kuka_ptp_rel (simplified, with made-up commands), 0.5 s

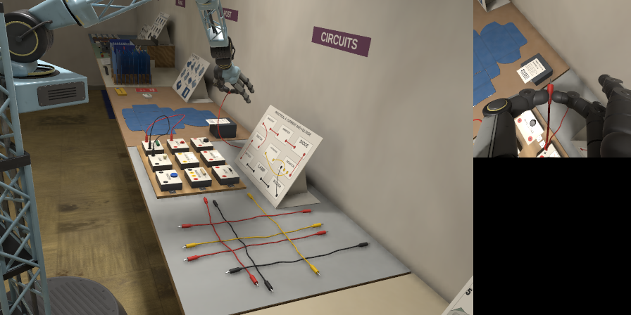R joints 35 59 41 92 -61 11 105, 942 -27 275, 57 25 -78, 39 -92 -1, 3, tips 0 -17 159, 30 94 176, 0 9 161, -30 94 176. Torso joints 707. Base. Camera -431 -1201 712, 72 58 -39, 65 -76 8

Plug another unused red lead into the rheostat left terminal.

PTP_REL {A1 -9.13, A2 6.80, A3 0.41, A4 -14.93, A5 13.84, A6 33.17, A7 -22.38}
GRIP(0.0)
SET_thumb({thumb_x 0.0, thumb_y 1.4, thumb_z -1.3})
SET_middle({middle_x 0.0, middle_y 0.4, middle_z -0.2})
SET_torso({t1 0.9})
